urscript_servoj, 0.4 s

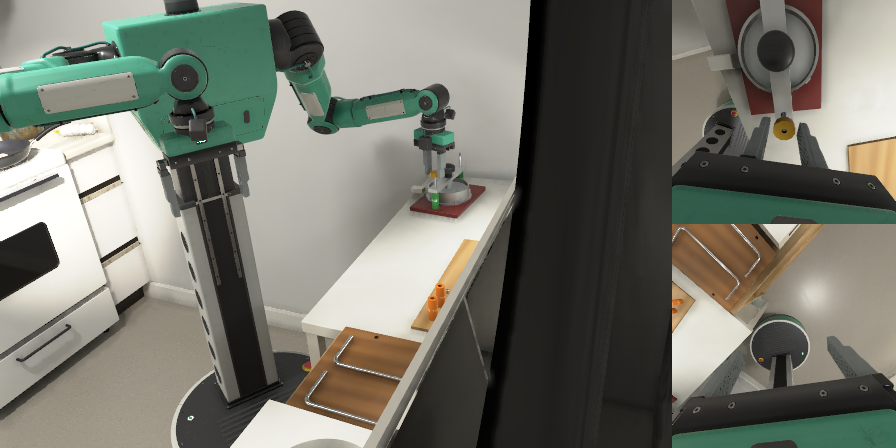R joints 98 39 -92 118 -83 90 -101, 485 -126 370, 0 0 -100, 0 -100 0, 110. L joints -44 23 55 124 49 -103 76, 150 589 129, -1 0 -100, 98 19 -1, 36. Torso joints 795. Base. Camera 1375 -326 724, -81 39 -43, 48 87 -11
servoj([1.7048, 0.6779, -1.6015, 2.0553, -1.4535, 1.5697, -1.7655]) # right
rq_move(0) # right
servoj([-0.7762, 0.4084, 0.9563, 2.1573, 0.8499, -1.7998, 1.3297]) # left
rq_move(171) # left
set_torso([0.795])
set_base([0.000, 0.000, 0.0000])

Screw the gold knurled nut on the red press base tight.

servoj([-0.7704, 0.4033, 0.9555, 2.1597, 0.8411, -1.8023, 2.2125]) # left
set_base([0.000, 0.000, 0.0004])
